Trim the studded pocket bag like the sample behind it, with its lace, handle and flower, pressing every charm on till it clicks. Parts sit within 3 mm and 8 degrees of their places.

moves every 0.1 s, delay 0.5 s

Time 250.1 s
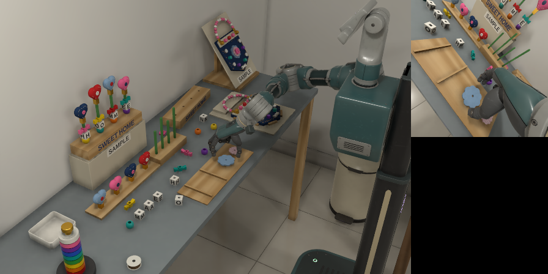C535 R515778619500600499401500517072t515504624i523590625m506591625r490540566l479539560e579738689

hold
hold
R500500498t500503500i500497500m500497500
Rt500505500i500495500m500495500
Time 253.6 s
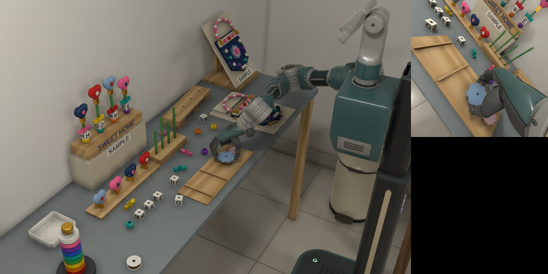C535 R515780619500600499401500517055t515511625i524582625m506582625r490541558l478542552e580739690

R522498548
R522500550
R522500550t501508500i499496500r500501499e555486524
R522500549e556483521
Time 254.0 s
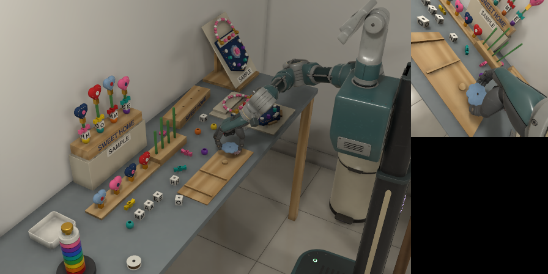C535 R518776627500600499401500517055t515511625i524582625m506582625r490541558l478542552e588735698

R522499549
R522500550
R522500550
R521499548
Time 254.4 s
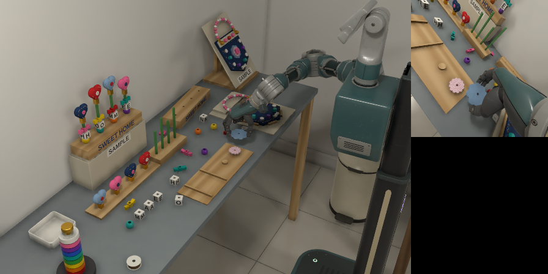C535 R528775648500600499401500517055t515511625i524582625m506582625r490542558l478542552e609732710

R520499545
R518500540500499499500
R515500534
R512500528500500500500
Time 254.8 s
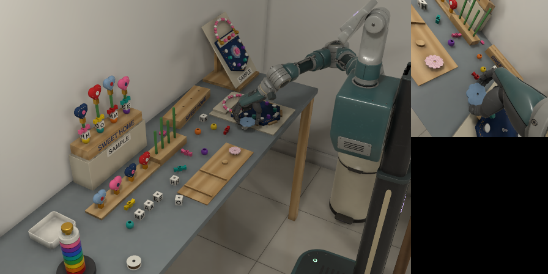C535 R538775672500600499401500517055t516511625i523582626m506582625r490542557l478542552e632725716

R510501522
R507503514
R504504508
hold
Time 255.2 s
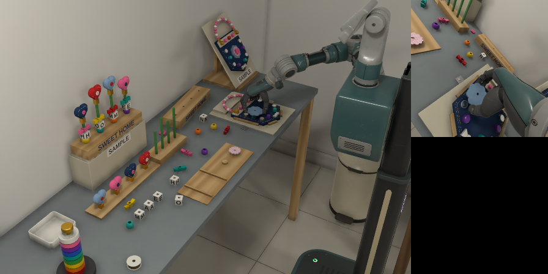C535 R547775691500600499401500516055t516511625i523582626m506582625r490542557l478542552e650719716

hold
hold
R501503499501501500500
R502507499501503500500
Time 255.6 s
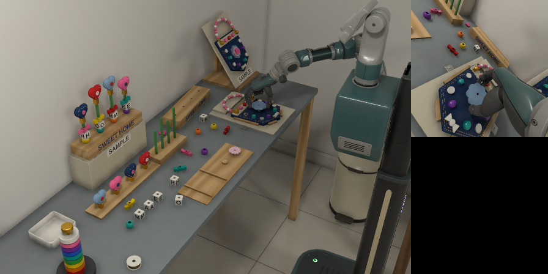C535 R551775701500600499401500516055t516511625i523582626m506582625r490542557l478542552e657717714

R502508499
R501506498
R500504499t499508499
R500503499
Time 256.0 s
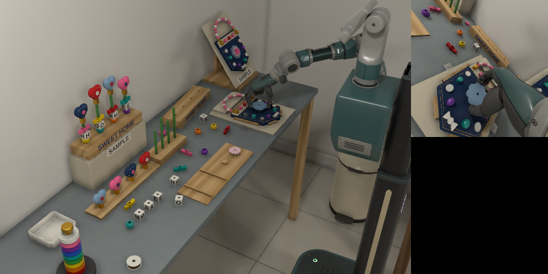C535 R552776702500600499401500516055t516511625i523582626m506582625r490542557l478542552e658717714

hold
hold
hold
Rt500504500i500498500m500498500
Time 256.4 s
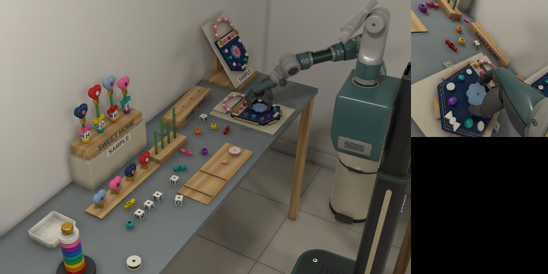C535 R553779703500600499402500519055t516511625i523582626m506582625r490542557l478542552e658717714

Rt501500500i500500501m500499500
Rt500499500i500501500m500501500
Rt500498500i500502500m500502500
Rt500498500i500502500m500503500
Rt500497500i500503500m500503500
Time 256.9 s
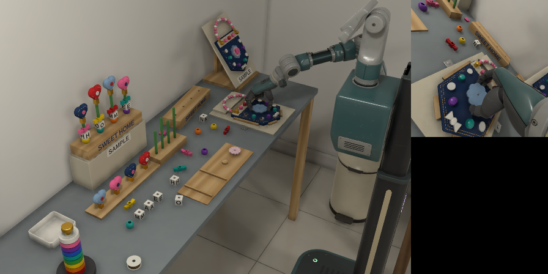C535 R552780703500600499402500519055t515511624i523582626m506582625r490542557l478542552e658718714

Rt500497500i500504500m500504500r500500502l500499502
hold
Rr500498506l501497504
R500498498
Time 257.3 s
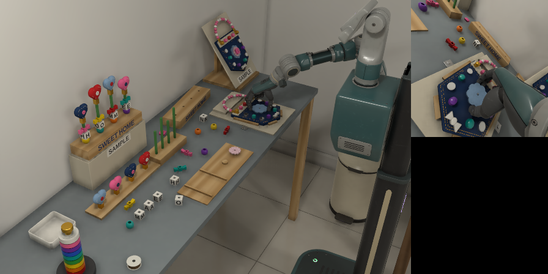C535 R553780703500600499402500519059t515509625i524584626m506584625r490542557l478542552e658718714

R500494498r500500504l500500502
R500487498r500500502l500500502
R497482489t500505500i500498500m500495500r500500503l501500504
R491481474500501500500t500504500l501500503
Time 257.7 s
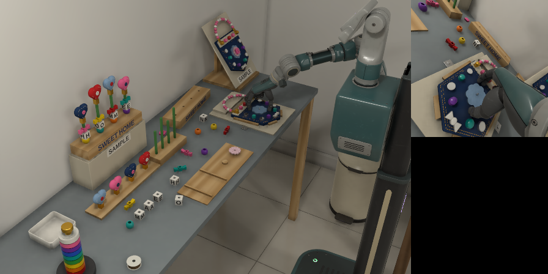C535 R553780703500600499402500519066t515506625i524588626m506588625r490542559l478541554e658718714

R484485460500502500500t500504500i500498500e475504505
R481491452500502500500i500498500m500498500
R479495448501502500500i500498500
R480498446500503500500i500497500
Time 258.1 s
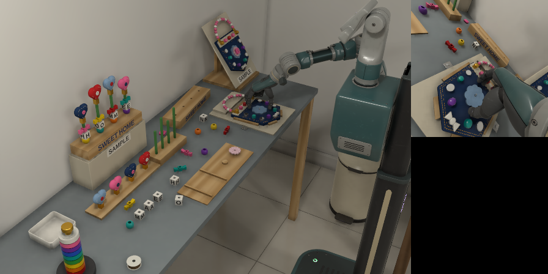C535 R552778702500600499402500519067t515506625i524588626m506588625r490541564l478539557e658717714

R480499447t500502500i500501500m500499500
R480500447500502500500t500507499i500499499m500496499r500500498l500500498e446515492
R479500447500502500500t499500500i500501500m500499500r500499500l501500500e442512487
R479500446500503500500t500498500i500498500m500501500l500500501
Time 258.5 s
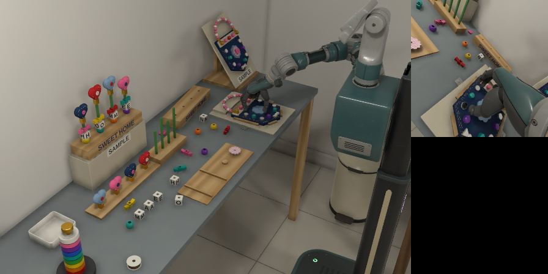C535 R546772688500600499402500521059t515510625i524585626m506583625r490541566l479539560e648719716

R480501448r500500501l500500501
R482503451500502500500
R485505458
R487507466500502500500e467508478
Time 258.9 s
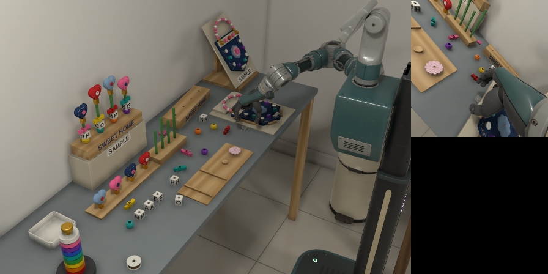C535 R536771664500600499403500525052t515515624i524584625m506580625r490541565l479539559e625726715

R491509476e478506483
R495511487e490506490
R499510494
hold
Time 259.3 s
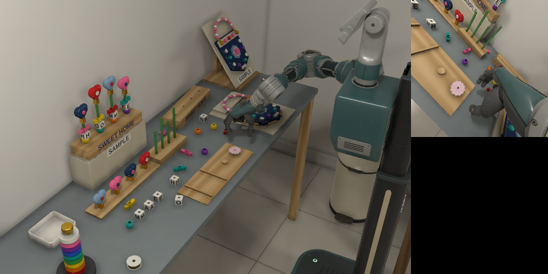C535 R528772645500600499404500528056t515511624i524582626m506582625r490540566l479539560e601732707

hold
hold
R501506499
R501511499501499500500
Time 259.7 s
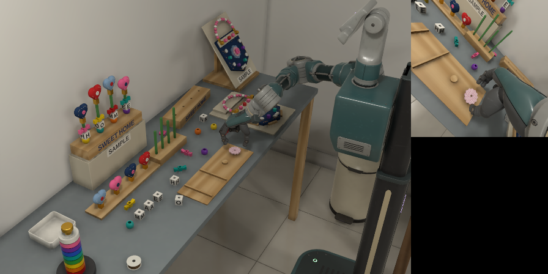C535 R524776635501600499404501529056t515511624i524582626m506582625r490540566l479539560e591735700

R500514499
R500512499
R500510499
R500507499
hold
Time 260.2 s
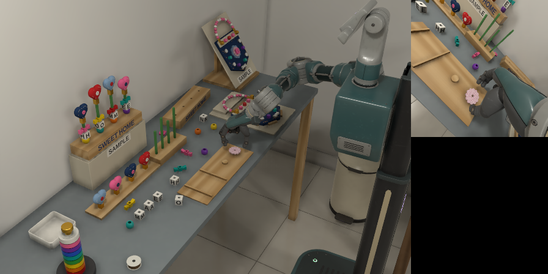C535 R524778634500600499404500529056t515511624i524582626m506582625r490540566l479539560e591736699

hold
Rt500503500i500498500m500497500
Rt500505500i500496500m500495500
Rt500505500i500495500m500495500
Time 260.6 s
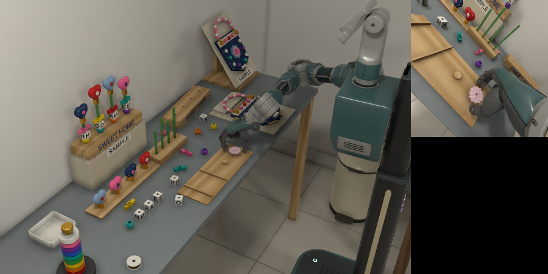C535 R524783634500600500404500528056t515511624i524582626m506582625r490540566l479539560e592739699

R501500499t500504500i500495500m500495500
Rt500504500i500494500m500495500
Rt500504500i500494500m500495500
Rt500504500i500494500m500495500
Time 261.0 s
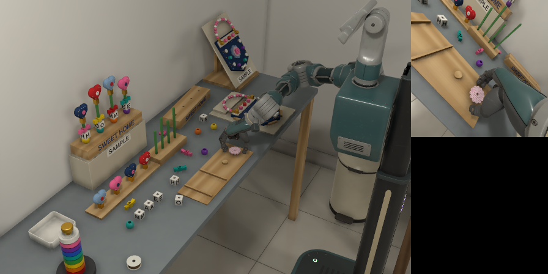C535 R523784634500600500404500528055t515512624i524582626m506581625r490540566l479539560e592739699

Rt499500500i500498500m500499500
R500499499t500503499i500498499r500500499l500500499
R500496499i500499499r500500498l500500498
R500492499t501505499i500498499m500498499r500500497
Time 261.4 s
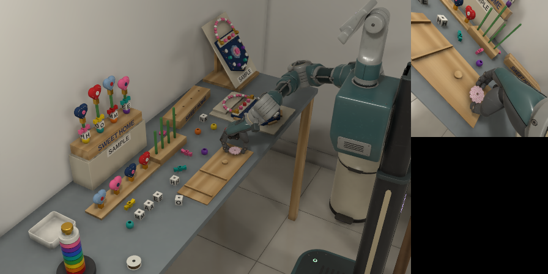C535 R524784634500600500404500528042t515517624i524575626m506575625r490540566l479539560e592739699

R501490499l501500498
R501491499
R500494499
hold
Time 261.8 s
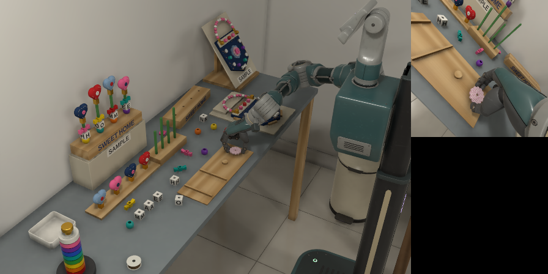C535 R524784634500600500404500528040t515517624i524572626m506573626r490540566l478539559e592739699

hold
hold
R503498504
R505496510
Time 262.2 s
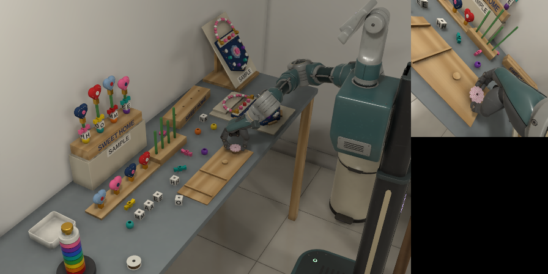C535 R524781634500600500404500528038t515519624i524572625m506572625r490540563l479539557e592738699

R508496518e517492514
R511496524e524490518
R514496532e533490521
R516496537e540489523
R518497542e547489523
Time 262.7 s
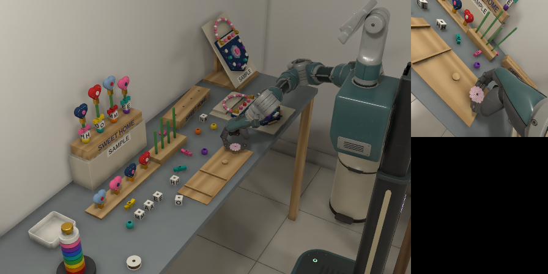C535 R524780635500600500404500528038t515519624i524572625m506572625r490540563l479539557e592738700

R519496545e551486521
R520496547500501500500e554485518
R520496547e553483514
R519497547e552483510
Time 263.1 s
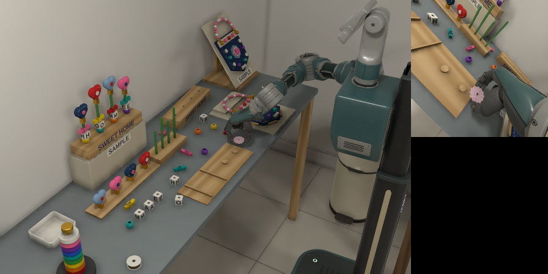C535 R528778645500600500404500528037t515519624i524572625m506572625r490540563l479539557e602734706

R519496546500500500500e550482506
R518496544
R517497541
R515497536
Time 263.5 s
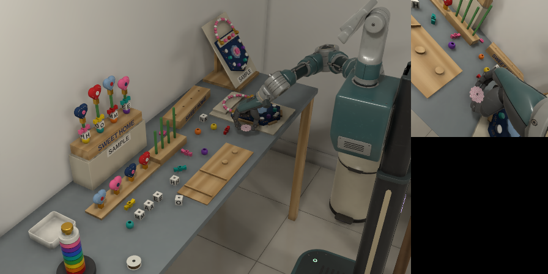C535 R536777665500600500404500529037t515519624i524572625m506572625r490540563l479539557e623728714

R513497531
R511497525
R509498520
R506501512
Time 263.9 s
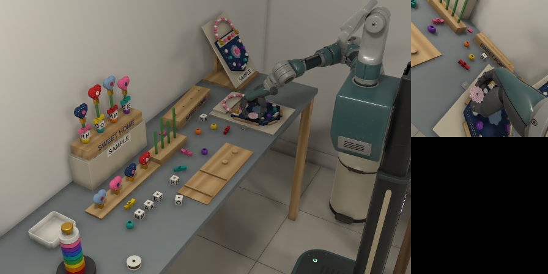C535 R545776684500600499404500529037t515520624i524572625m506572625r490540563l479539557e643721716

R503503506
R501502502
hold
hold
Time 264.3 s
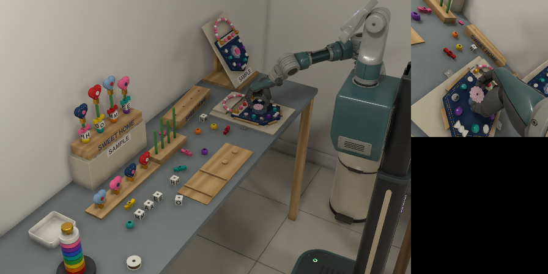C535 R551775698500600499404500529037t515520624i524572625m506572625r490540563l479539557e654717715

R501500498
hold
R501503499500499500500
R501506499500497500500
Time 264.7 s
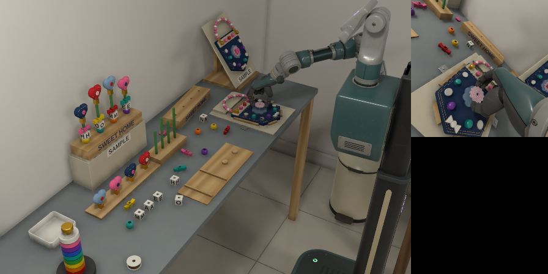C535 R552775702500600499404500529037t515520624i524571625m506572625r490540563l479539557e657716715

R501507499
R500506499
R500504499
R500503498
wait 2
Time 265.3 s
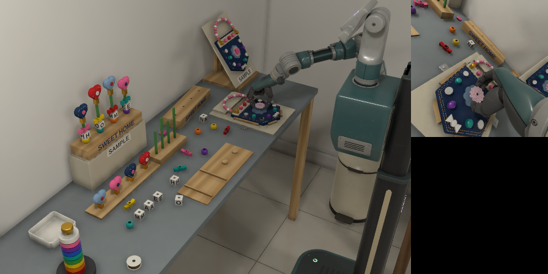C535 R553776702500600499404500528037t516520624i524571625m506572625r490540563l479539557e657716714

hold
Rt500502500r500501499
Rt500501500i500499500m500499500
R501499499t500499500i500501500m500501500r500499500
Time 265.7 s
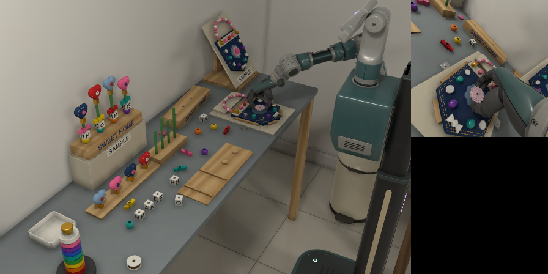C535 R553779702500600499404500527037t515520624i524571625m506572625r490540563l479539557e657717714

Rt500499500r500499501
Rt500498500i500502500m500502500
Rt500497500i500502500m500503500
Rt500496500i500504500m500504500
Rt500496500i500506500m500506500r500500501l500500501
Rr500500502l500500502
hold
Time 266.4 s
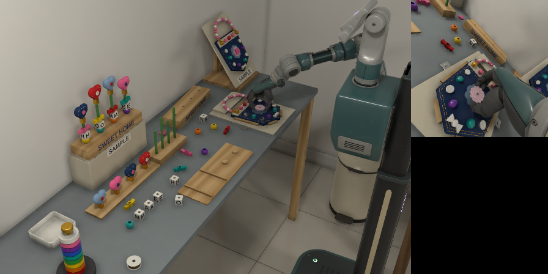C535 R553779702500600499404500527039t515519624i524573625m506573625r490540563l479539557e657717714

Rl500500502
Ri500501500r500501501
R500499499
hold
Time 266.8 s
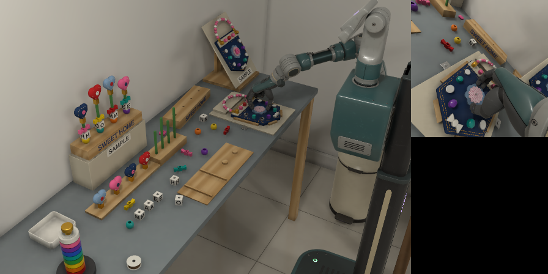C535 R553779702500600499404500527049t515514624i524578625m506579625r490540564l479539557e657717714

R500498499
R500493498
R500485498
R501479499
R501476499
R501482498
R500491498
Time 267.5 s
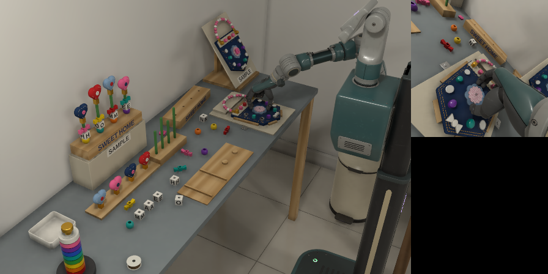C535 R553779703500600499404500527051t515514624i524580625m506580625r490541566l479539560e657717714

hold
hold
hold
Rt500496501i499505501m500493498
